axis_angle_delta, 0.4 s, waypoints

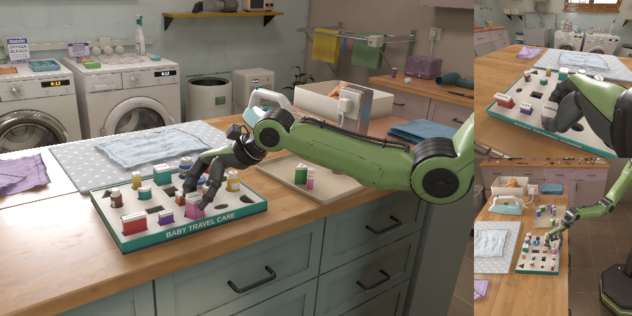R 714 -198 62, 33 38 -86, 75 -66 0, 39, tips 15 19 125, 24 74 126, 6 74 126, -10 43 56. Base. Camera 425 495 467, 26 -88 -39, -96 -29 2

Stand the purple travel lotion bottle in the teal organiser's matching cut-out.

position: -1.9 -2.7 3.3; rotation: -0.84 0.55 0.03 4.4; gripper: 3.7; thumb: 0.0 0.5 0.0; index: 0.0 -0.4 0.0; middle: 0.0 -0.3 0.0; ring: 0.0 -0.3 1.0
base: 0.0 0.0 0.0
